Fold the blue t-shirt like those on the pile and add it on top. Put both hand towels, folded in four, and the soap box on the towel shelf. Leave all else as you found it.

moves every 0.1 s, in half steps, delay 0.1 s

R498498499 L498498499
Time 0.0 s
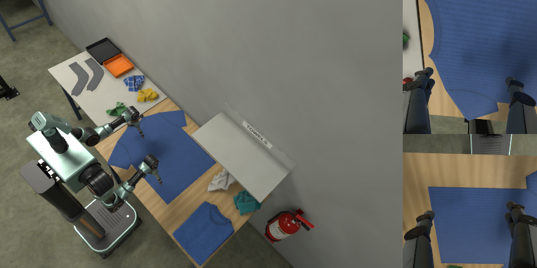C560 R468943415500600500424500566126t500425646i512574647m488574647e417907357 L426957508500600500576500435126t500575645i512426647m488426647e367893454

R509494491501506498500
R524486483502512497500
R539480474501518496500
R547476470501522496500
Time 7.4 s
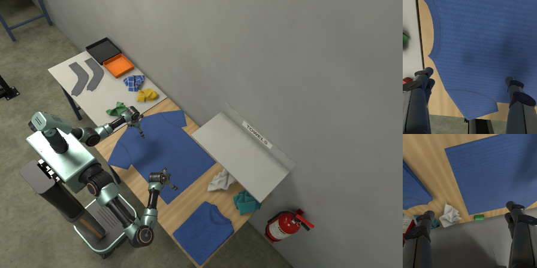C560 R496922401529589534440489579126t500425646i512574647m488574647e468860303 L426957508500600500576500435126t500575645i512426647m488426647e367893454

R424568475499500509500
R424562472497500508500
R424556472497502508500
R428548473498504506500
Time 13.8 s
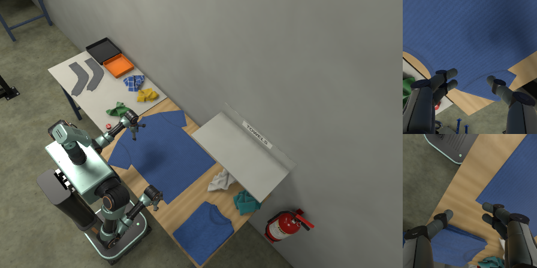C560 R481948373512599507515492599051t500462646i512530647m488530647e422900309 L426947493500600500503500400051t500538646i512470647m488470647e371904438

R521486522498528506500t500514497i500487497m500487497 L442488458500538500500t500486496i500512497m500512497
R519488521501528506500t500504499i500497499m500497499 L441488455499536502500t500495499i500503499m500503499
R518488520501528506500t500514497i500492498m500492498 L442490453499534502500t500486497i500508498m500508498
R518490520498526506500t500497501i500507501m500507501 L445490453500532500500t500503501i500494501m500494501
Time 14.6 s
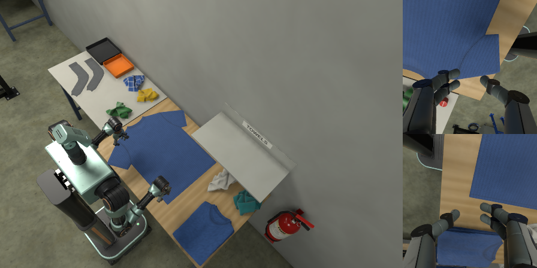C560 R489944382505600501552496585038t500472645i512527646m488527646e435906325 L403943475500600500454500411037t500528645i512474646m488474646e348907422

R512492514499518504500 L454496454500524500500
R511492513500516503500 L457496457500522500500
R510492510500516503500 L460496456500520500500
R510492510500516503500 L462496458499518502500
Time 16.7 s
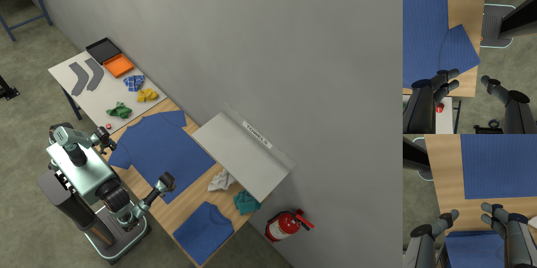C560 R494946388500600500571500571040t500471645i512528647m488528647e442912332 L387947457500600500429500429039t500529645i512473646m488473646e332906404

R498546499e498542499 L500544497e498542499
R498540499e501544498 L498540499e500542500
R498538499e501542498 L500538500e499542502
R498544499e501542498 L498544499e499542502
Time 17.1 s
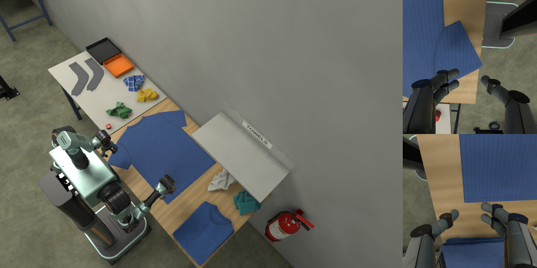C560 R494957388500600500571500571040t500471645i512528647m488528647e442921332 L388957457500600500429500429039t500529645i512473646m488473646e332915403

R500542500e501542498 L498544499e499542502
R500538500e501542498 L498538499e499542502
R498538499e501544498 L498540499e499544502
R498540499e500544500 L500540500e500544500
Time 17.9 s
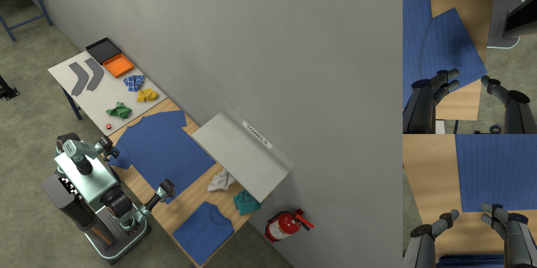C560 R494975388500600500571500571040t500471645i512528647m488528647e442939332 L387975457500600500429500429039t500529645i512473646m488473646e331933403

hold
hold
hold
hold
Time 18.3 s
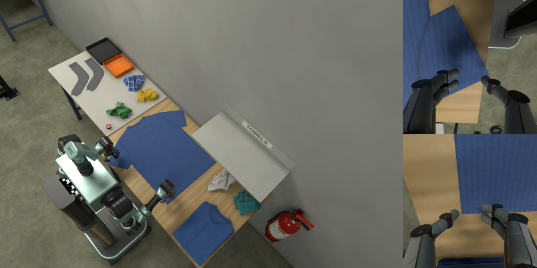C560 R494976388500600500571500571040t500471645i512528647m488528647e443942332 L388976457500600500429500429039t500529645i512473646m488473646e332937404

R500510500 L498508499
R500518503 L498518499
R499522502 L498522499
R499522502 L500520500
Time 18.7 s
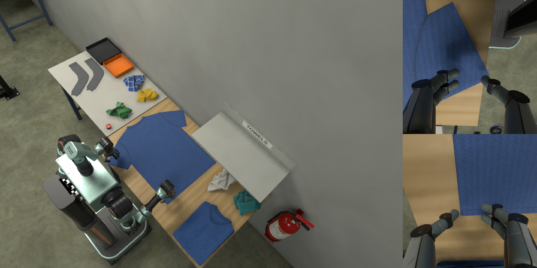C560 R494978388500600500571500571040t500471645i512528647m488528647e442942333 L388979457500600500429500429039t500529645i512473646m488473646e332936403

R500522500 L500520500
R502520501 L500518500
R500512500 L498512499
hold
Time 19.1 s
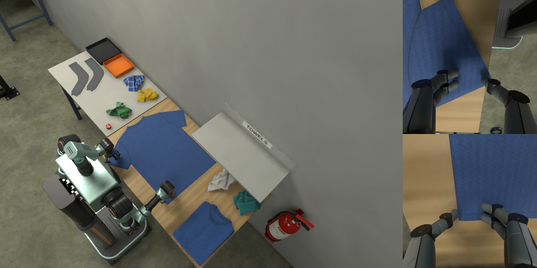C560 R494983389500600499571500571040t500471645i512528647m488528647e441942333 L388983457500600500429500429039t500529645i512473646m488473646e331936403

hold
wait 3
R501498498
hold
R501500498
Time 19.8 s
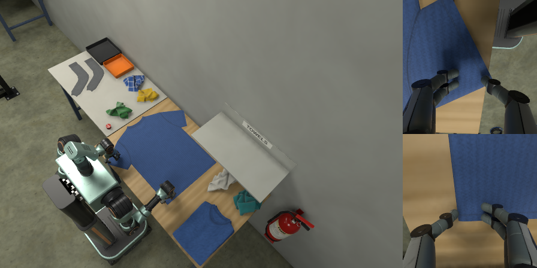C560 R495983389500600500571500571040t500471645i512528647m488528647e441942332 L388983457500600500429500429039t500529645i512473646m488473646e331936403

hold
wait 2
R498500499 L498502499
R498502499 L498504499
R498506499 L498504499
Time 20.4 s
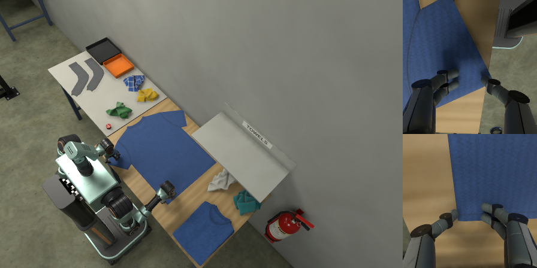C560 R495983389500600500571500571040t500471645i512528647m488528647e441942332 L388983457500600500429500429039t500529645i512473646m488473646e331936403

R498506499 L498504499
R498504499 L498504499
R498504499 L498506499
R498504499 L500506500
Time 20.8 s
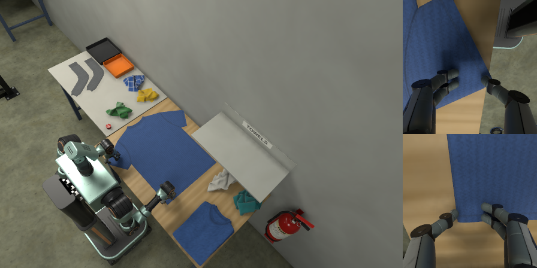C560 R495985389500600500571500571040t500471645i512528647m488528647e441942332 L388984457500600500429500429039t500529645i512473646m488473646e331936402

R498504499 L500504500
L498506499i500499501m500499501
hold
hold
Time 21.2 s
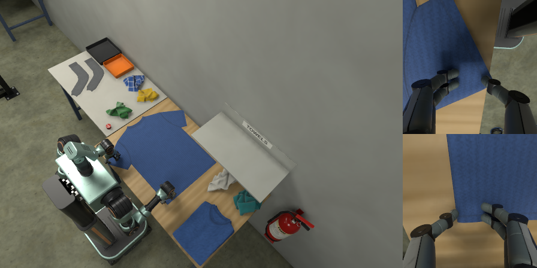C560 R495985389501600500571499571040t500471645i512528646m488528646e441942332 L388985457500600500429500429039t500529645i512473646m488473646e331936402

L500504500
R498506499503500500500 Li500498501
R498504499505500496500 Lt500500501m500498501
hold
R498504499501500498500 Li500499500m500499500
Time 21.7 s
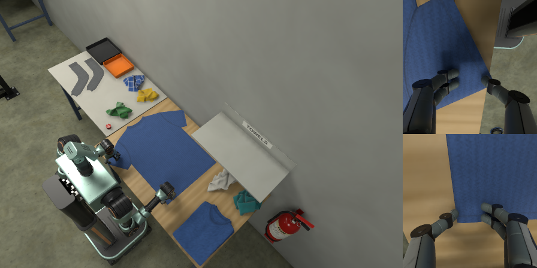C560 R495985388503600503570496571039t500472645i512528646m488528646e440942330 L388985457500600500429500429039t500529646i512473646m488473647e331936402

R500504503t500508498i500494499m500494499 Lt500492498i500507499m500507499
Rt500517495i500487497m500487497 L503504502t500483495i500514497m500514497
R502504504t500528489i500478493m500478493 Lt500472489i500522493m500522493
R503502502t500530486i500475491m500475491 L503502502t500471486i500525491m500525491
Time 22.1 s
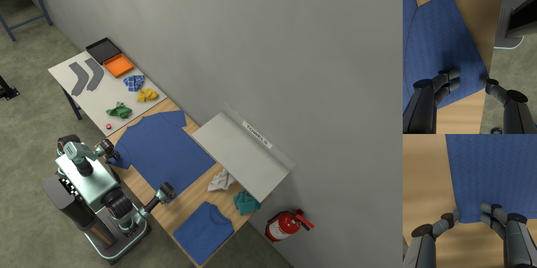C560 R495985389503600503570496571028t500478644i512524646m488524646e440942331 L388985458500600500429500429027t500522644i512477646m488477646e331936403

R503500502t500519492i500482494m500482494 L503500502t500482492i500517494m500517494
R502500501t500509497i500490497m500490497 L503500502t500493498i500508498m500508498
R502502501t500502501i500495500m500495500 L502504501t500499501i500502500m500504500
R503504502t500493505i500503502m500502502 L502504501t500508505i500495503m500496503
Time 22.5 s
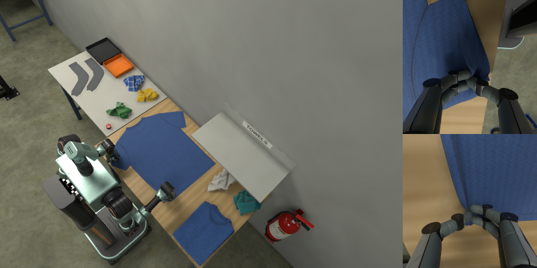C560 R496985390503600503570496571000t500496638i512509642m488509642e440942331 L389986458500600500429500429000t500504638i512493642m488492642e332937403

R503504502t500486507i500508504m500508504 L502504504t500514507i500490504m500491504
R503504502t500487507i500507504m500507504 L502506504t500513507i500491504m500491504
R505504504t500489505i500507504m500508504 L503506502t500511506i500490505m500490505
R504506505t500493503i500505502 L503506502t500508504m500493504
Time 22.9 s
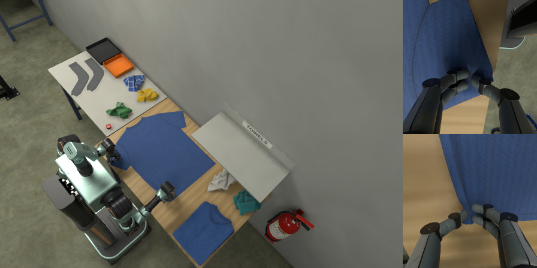C560 R496985390503600503570495571007t500488643i512512645m488512645e441942332 L389986459500600500429501429004t500511642i512489644m488490644e333937404

R502506504t500505499i500496499m500496499 L503508502t500497499i500502500m500502500
R503506502t500516493i500488495m500488495 L504508505t500485494i500511496m500511496
R505504504t500526486i500480491m500480491 L504506505t500475486i500519491m500519491
Rt500525485i500479490m500479490 L503502502t500476485i500520490m500520490
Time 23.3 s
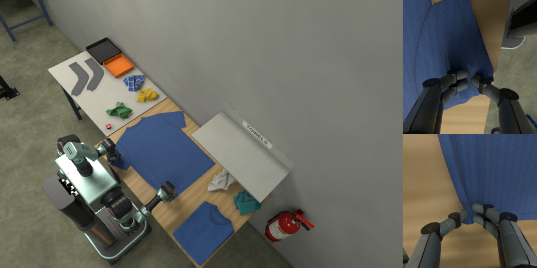C560 R497985391503600503570496571000t500494641i512508644m488508644e442942333 L390986460500600500429500429000t500506641i512493643m488493643e334938405

R502502501i500482491m500481491 L500502500t500478486i500518491m500519491
R500504500i500482491
Rt500521486
Rm500481491 L500504500m500519491
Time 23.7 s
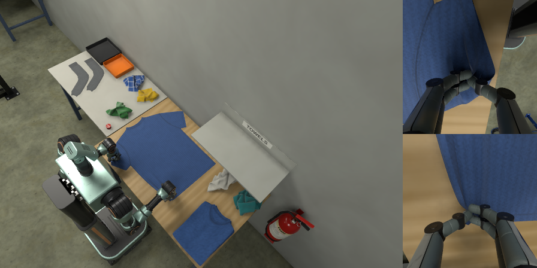C560 R498985391503600503570496571000t500496641i512506643m488506643e442942333 L390986460500600500429500429000t500504641i512495643m488494643e334938405

Ri500482491
hold
Rt500522486 Lt500478486
hold
R498502499 L498502499
R498498499i500482490m500481490 L502490501500500497500
R500494500 L505476506504500495500i500517491
R502488501 L507466510505500494500m500519490
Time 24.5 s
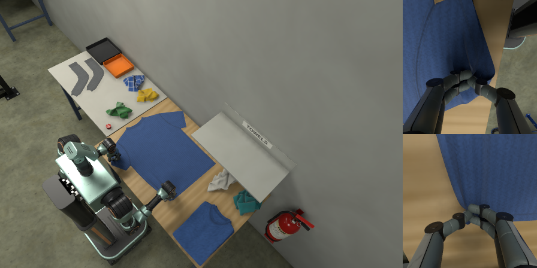C560 R497985391503600503570496571000t500496641i512505643m488506644e442942333 L391985460501600500429501429000t500504641i512495643m488494644e334938405

R502484501 L510464510505500494500m500520490
R502482501499502502500t500522486 L513462512507500493500
R502482501 L517460514507500493500
R503482502m500481490 L519462518505500494500t500478486
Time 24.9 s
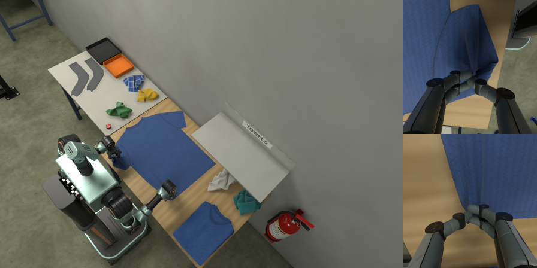C560 R498982392503600502571497570000t500497641i512504643m488505644e443942334 L393978463505600505430507429000t500504641i512496643m488494644e334938407

R505484504i500482491 L522462524505500494500
R507484507i500482490 L526464526506500495500
R509482509t500522485 L531464529506500495500i500518491
R510484510i500481490m500480489 L534464532504500495500
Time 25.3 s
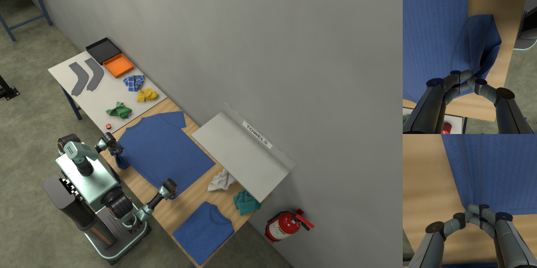C560 R499979393502600502571497570000t500497641i512504644m488505644e445942336 L398970468510599509430513430000t500504641i512495643m488495644e338940412

R512486511 L536466536504500495500t500478485m500520489
R513486512 L537470537505500496500
R513488512 L536474536505500496500t500477485
R513488512 L535478533504500495500
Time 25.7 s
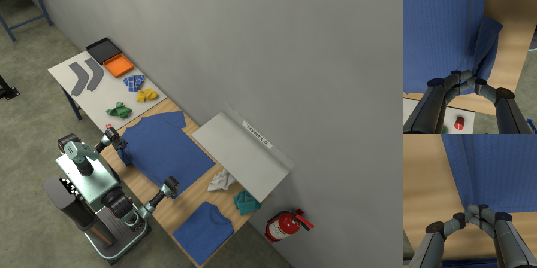C560 R502976396502600502571497570000t500497641i512504644m488505644e448942339 L406963476513598512431517430000t500504641i512496643m488495644e347942420

R513490512 L535482533504500495500i500518490
R512492511 L532486531505500496500
R512496511 L531488529505500496500
R512496511 L529492528504500495500
